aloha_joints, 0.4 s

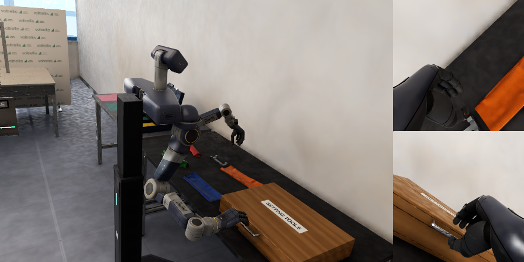R joints -5 -23 84 86 109 -84 -96, 243 -469 965, 74 4 -67, 67 4 75, 24, tips 15 27 124, 21 66 126, 4 67 125, -12 66 122, -28 69 109. L joints 19 51 -38 78 23 -87 18, 612 149 1044, -9 -1 -100, -99 8 9, 28, tips 15 -25 124, 21 -69 125, 4 -68 125, -12 -69 122, -28 -71 109. Torso joints 687. Base. Camera -475 -1376 1799, 43 83 -35, 90 -43 8
[0.324, 0.885, -0.667, 1.365, 0.401, -1.520, 0.322, 0.29, 0.015, -0.025, 0.124, 0.021, -0.069, 0.125, 0.004, -0.068, 0.125, -0.012, -0.069, 0.122, -0.028, -0.071, 0.109, -0.081, -0.398, 1.470, 1.501, 1.896, -1.469, -1.669, 0.25, 0.015, 0.027, 0.124, 0.021, 0.066, 0.126, 0.004, 0.067, 0.125, -0.012, 0.066, 0.122, -0.028, 0.069, 0.109, 0.687, 0.000, 0.000, 0.000]

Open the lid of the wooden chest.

[0.324, 0.885, -0.667, 1.365, 0.401, -1.520, 0.322, 0.29, 0.015, -0.025, 0.124, 0.021, -0.068, 0.125, 0.004, -0.069, 0.125, -0.013, -0.068, 0.122, -0.028, -0.071, 0.109, -0.088, -0.395, 1.477, 1.475, 1.899, -1.474, -1.685, 0.25, 0.015, 0.027, 0.124, 0.021, 0.066, 0.126, 0.004, 0.066, 0.125, -0.012, 0.066, 0.122, -0.028, 0.069, 0.109, 0.687, 0.000, 0.000, 0.000]
